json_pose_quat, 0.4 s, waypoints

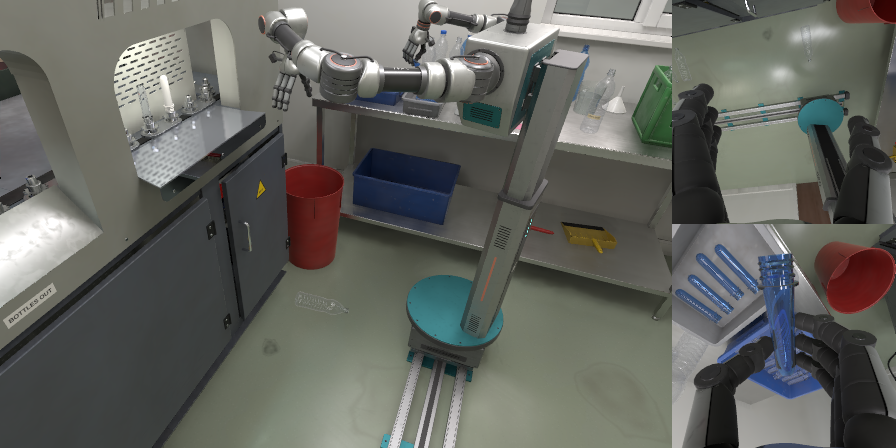R 583 -443 1150, 20 -6 -98, 34 94 1, 18, tips 0 -18 144, 23 17 146, 0 17 147, -23 17 146. L 593 392 1197, 0 0 -100, 0 -100 0, 126, tips 0 76 145, 23 -74 147, 0 -74 147, -23 -74 147. Base. Camera -319 1454 1712, 46 -66 -59, -81 -58 3
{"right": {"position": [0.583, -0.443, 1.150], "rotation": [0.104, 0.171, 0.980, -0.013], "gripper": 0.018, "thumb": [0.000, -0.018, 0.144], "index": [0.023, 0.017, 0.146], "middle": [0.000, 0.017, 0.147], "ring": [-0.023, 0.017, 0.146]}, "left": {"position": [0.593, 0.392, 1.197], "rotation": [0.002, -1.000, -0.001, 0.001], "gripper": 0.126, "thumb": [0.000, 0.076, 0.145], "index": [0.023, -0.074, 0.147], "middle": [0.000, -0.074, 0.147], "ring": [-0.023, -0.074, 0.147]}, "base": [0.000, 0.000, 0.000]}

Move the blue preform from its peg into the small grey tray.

{"right": {"position": [0.582, -0.440, 1.152], "rotation": [0.104, 0.171, 0.980, -0.015], "gripper": 0.003, "thumb": [0.000, -0.002, 0.137], "index": [0.023, 0.008, 0.143], "middle": [0.000, 0.009, 0.144], "ring": [-0.023, 0.010, 0.144]}, "left": {"position": [0.593, 0.395, 1.195], "rotation": [0.000, -1.000, -0.001, 0.000]}, "base": [0.001, -0.004, -0.010]}
